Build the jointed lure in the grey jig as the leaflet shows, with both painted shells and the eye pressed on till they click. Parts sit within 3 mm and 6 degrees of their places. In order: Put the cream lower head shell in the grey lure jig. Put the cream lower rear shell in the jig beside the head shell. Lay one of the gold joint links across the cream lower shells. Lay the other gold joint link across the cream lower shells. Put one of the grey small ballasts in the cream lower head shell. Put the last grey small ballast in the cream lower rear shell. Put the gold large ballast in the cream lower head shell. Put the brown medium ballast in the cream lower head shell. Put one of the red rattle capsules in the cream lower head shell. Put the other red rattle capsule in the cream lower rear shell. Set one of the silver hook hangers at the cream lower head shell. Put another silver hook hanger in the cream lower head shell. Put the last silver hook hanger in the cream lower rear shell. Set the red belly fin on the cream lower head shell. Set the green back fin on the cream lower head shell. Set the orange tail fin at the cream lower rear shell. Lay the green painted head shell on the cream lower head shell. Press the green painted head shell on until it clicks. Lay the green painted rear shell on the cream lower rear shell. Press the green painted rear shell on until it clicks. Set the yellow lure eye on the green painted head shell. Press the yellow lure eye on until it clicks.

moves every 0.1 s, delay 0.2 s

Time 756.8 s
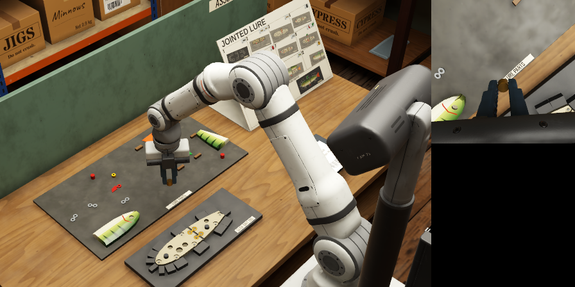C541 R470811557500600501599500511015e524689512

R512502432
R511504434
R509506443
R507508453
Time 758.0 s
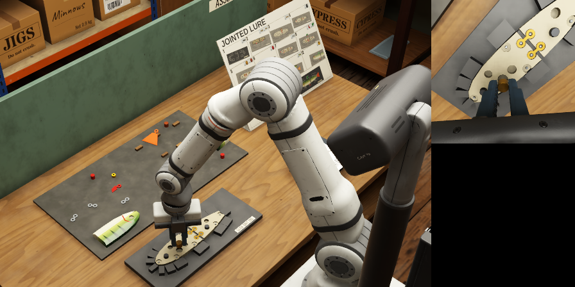C541 R478816514500600500599500512015e527681492

R500509499
R500509499
R500506500
R500505500
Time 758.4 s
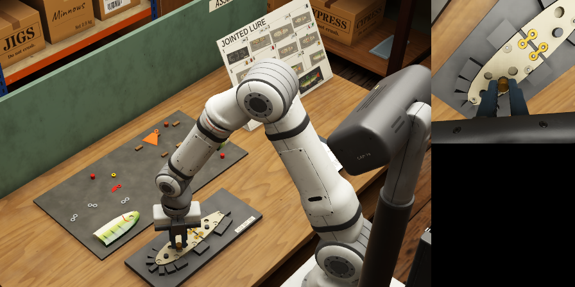C541 R478819514500600500599500512015e525682493

R500505500
R500505500
R500504500
hold
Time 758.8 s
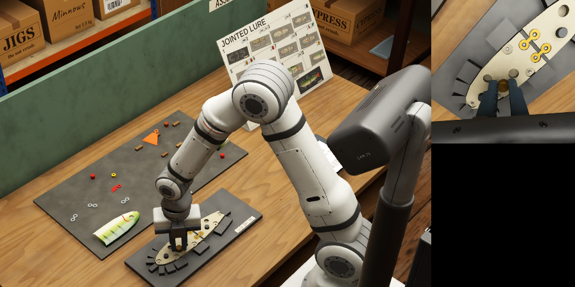C541 R478821514500600500599500512015e523683494

hold
R500500500500500500510
R500500500500500500506
hold
hold
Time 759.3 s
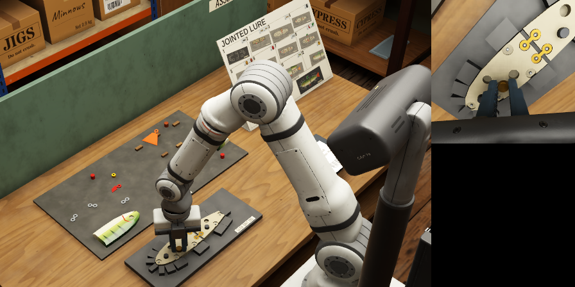C541 R478821514500600500599500512016e523683494

R500499500
R500492501
R500485505500500500509
R498481520501499500500
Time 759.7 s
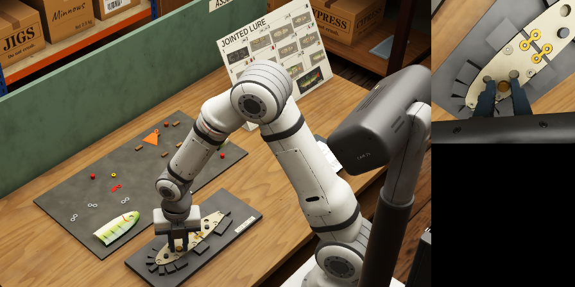C541 R478820514500600500599500512021e523683494

R495481538501498500500
R493485556502494500500
R492490568503490501500
R491494574504488501500
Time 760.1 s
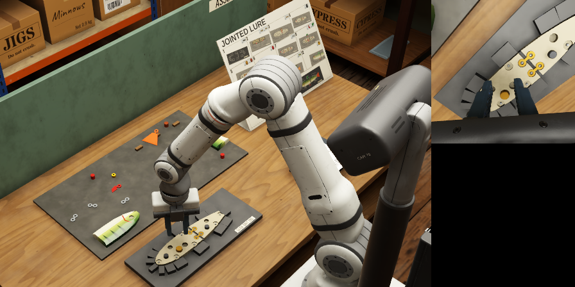C541 R476813528500600501599500516030e527682498

R491497575504487501500
R491499575504486501500
R491500575504486501500
R490500575505487502500
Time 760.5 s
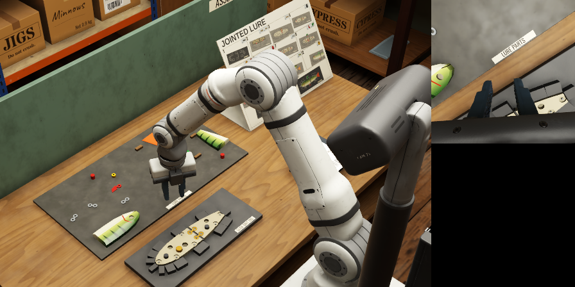C541 R472812558498600506594500534030e525688511

R490500575505487502500
R490500575505486502500
R490500575504486502500
R490500575504487503500
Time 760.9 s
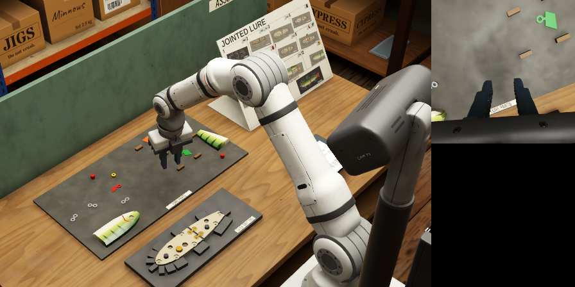C541 R468811589494599510586500551030e523699526

R490501575504487503500
R490503575504487503500
R489505572503488503500
R491508561503492502500
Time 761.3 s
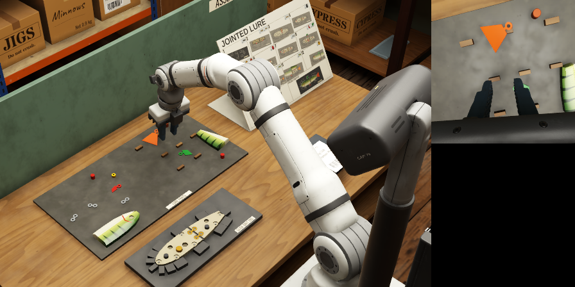C541 R463812624488598513574500567030e521716543

R493510549502496502500
R494512534
R497514521
R498511510
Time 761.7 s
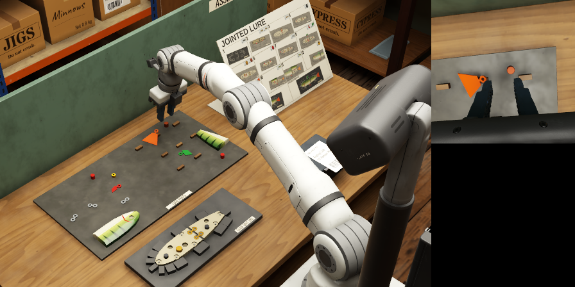C541 R461816641485598514570500571030e519743555

hold
hold
R499499500
hold
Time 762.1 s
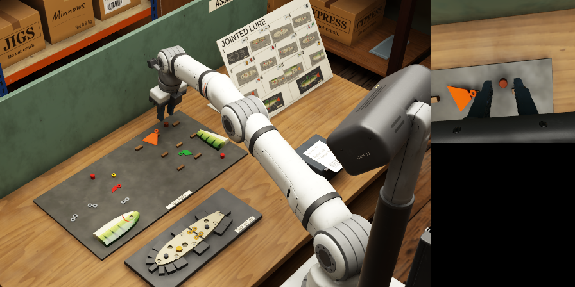C541 R461818643485598514570500571030e519750556

hold
R500503500
R499509500
R499513500
R500513500
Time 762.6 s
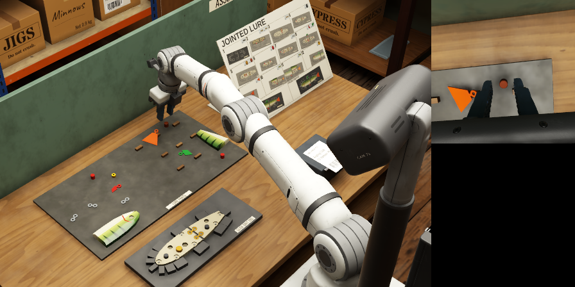C541 R461819643485598515570500571030e518751557

R500510499
R500506500
R500503500
hold
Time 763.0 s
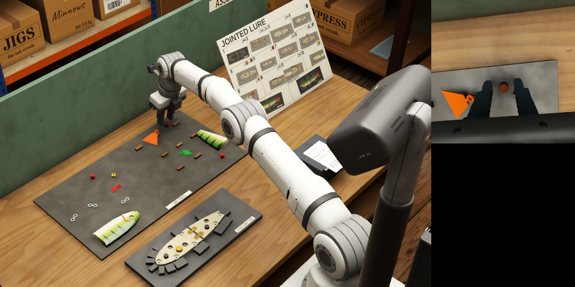C541 R460824643485598514570500571030e518753557

hold
R500499500500499500479
hold
R500500500
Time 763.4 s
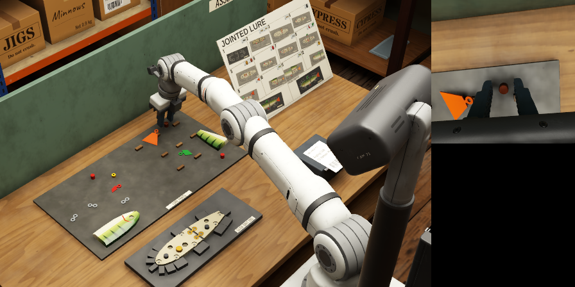C541 R460825643485598515570500571030e518753557

hold
hold
hold
hold
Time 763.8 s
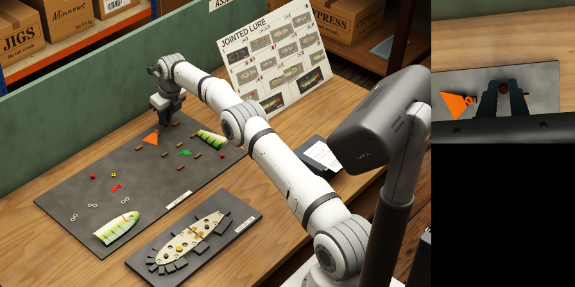C541 R460825643485598514569500572013e518753557

hold
R500493499
R500485498
R501476494500501500500
R503474487
R504477474500503500500
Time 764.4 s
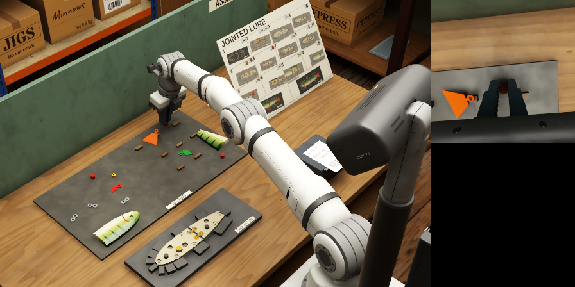C541 R460821643485598514569500572013e519748556

R506483462500505499500
R508487452500507499500
R510491444500511500500
R511495436499514500500
